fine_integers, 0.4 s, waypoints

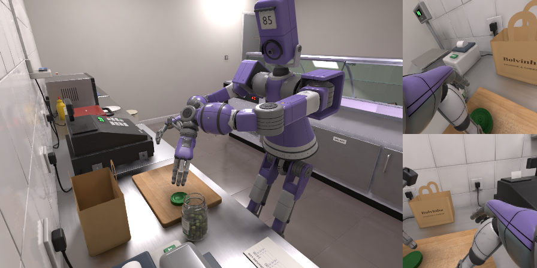R 522 -162 172, 38 55 -74, 89 -43 14, 96, tips 15 -13 123, 21 106 124, 4 107 125, -12 107 121. L 600 37 138, 22 -7 -97, -52 -85 -6, 96, tips 15 12 123, 21 -104 125, 4 -106 126, -13 -107 122. Camera 912 704 589, -49 -78 -38, -84 54 -2
52181,-16184,17215,-22565,-14994,-9678,9600,1483,-1268,12259,2102,10585,12377,375,10680,12502,-1225,10702,12138,60044,3731,13759,29929,-8604,3710,9600,1497,1191,12288,2072,-10429,12469,375,-10634,12554,-1265,-10710,12198

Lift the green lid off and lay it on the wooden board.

52213,-16135,17270,-22511,-14983,-9648,9600,1500,-1337,12241,2109,10628,12365,375,10680,12499,-1244,10658,12155,58674,2717,17159,28425,-11203,8716,9600,1495,1242,12352,2071,-10579,12450,381,-10664,12560,-1259,-10717,12202
